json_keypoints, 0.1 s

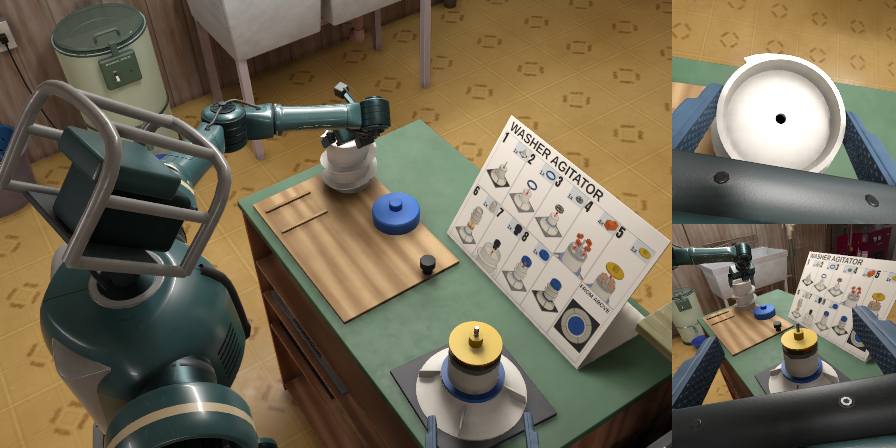R 415 -276 337, 36 93 -6, 93 -36 11, 110. L 495 589 147, -12 69 -72, 99 17 0, 99. Base. Camera 164 -701 1202, 15 69 -71, 95 -29 -8
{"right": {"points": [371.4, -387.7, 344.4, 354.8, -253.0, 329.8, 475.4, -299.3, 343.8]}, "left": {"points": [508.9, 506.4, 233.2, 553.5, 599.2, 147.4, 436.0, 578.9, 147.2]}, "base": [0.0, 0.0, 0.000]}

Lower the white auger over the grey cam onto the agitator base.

{"left": {"points": [507.7, 505.2, 248.7, 550.5, 596.9, 162.9, 438.7, 579.1, 162.7]}, "base": [-0.2, 0.0, 0.000]}
